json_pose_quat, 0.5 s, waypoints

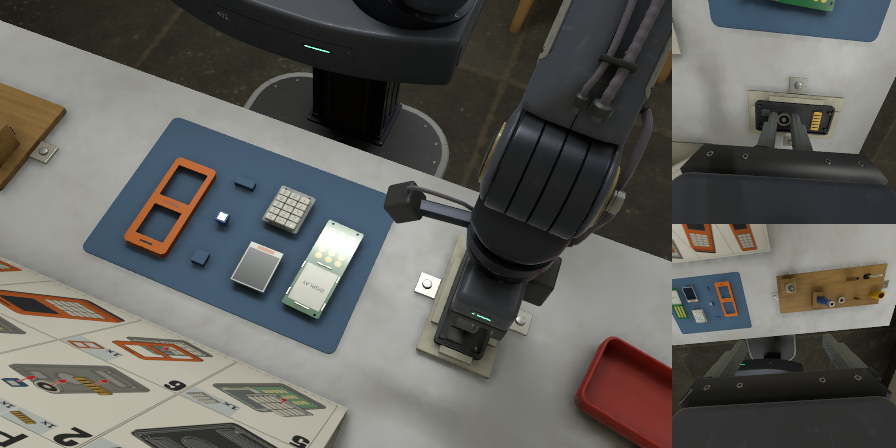R 427 -162 1075, 0 0 -100, 0 -100 0, 110. L 459 353 824, 0 0 -100, -100 -1 0, 19. Camera 735 313 1386, -47 -18 -87, -40 91 3
{"right": {"position": [0.427, -0.162, 1.075], "rotation": [0.000, 1.000, 0.000, -0.001], "gripper": 0.110}, "left": {"position": [0.459, 0.353, 0.824], "rotation": [0.000, -0.710, 0.704, 0.001], "gripper": 0.019}}

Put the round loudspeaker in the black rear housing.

{"right": {"position": [0.427, -0.163, 1.075]}, "left": {"position": [0.459, 0.353, 0.823], "gripper": 0.034}}
